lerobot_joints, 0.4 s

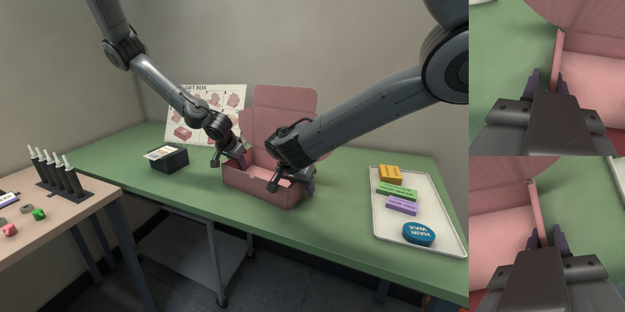R joints 13 28 -89 85 35 -65 68, 301 -150 28, 45 -21 -87, -22 -97 12, 29. L joints 32 29 -105 85 9 -55 82, 355 106 34, 50 -2 -87, -21 -97 -10, 30. Torso joints 691. Base. Camera -307 -278 445, 77 47 -44, 49 -87 -7
{"right_j1.pos": 12.7, "right_j2.pos": 27.9, "right_j3.pos": -89.0, "right_j4.pos": 84.7, "right_j5.pos": 35.4, "right_j6.pos": -64.8, "right_j7.pos": 67.8, "right_grip.pos": 30, "left_j1.pos": 32.4, "left_j2.pos": 29.1, "left_j3.pos": -105.0, "left_j4.pos": 85.0, "left_j5.pos": 8.6, "left_j6.pos": -54.9, "left_j7.pos": 82.4, "left_grip.pos": 32, "t1.pos": 691.1, "forward.pos": 0.0, "left.pos": 0.0, "turn_left.pos": 0.0}

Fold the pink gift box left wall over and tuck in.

{"right_j1.pos": 13.0, "right_j2.pos": 27.9, "right_j3.pos": -91.3, "right_j4.pos": 82.5, "right_j5.pos": 37.2, "right_j6.pos": -62.6, "right_j7.pos": 68.0, "right_grip.pos": 29, "left_j1.pos": 33.2, "left_j2.pos": 30.2, "left_j3.pos": -106.5, "left_j4.pos": 84.9, "left_j5.pos": 11.1, "left_j6.pos": -55.3, "left_j7.pos": 81.7, "left_grip.pos": 30, "t1.pos": 691.3, "forward.pos": -0.1, "left.pos": 0.2, "turn_left.pos": 0.0}
